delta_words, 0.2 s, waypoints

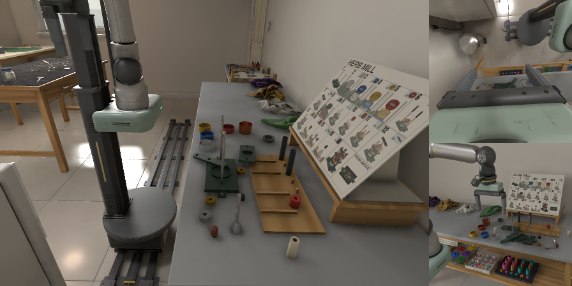R -334 71 606, 0 100 0, -1 0 100, 110. Base. Camera 1240, 1 47 88, 100 -3 0

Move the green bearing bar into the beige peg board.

R right 0 tipaway 0 B500397500
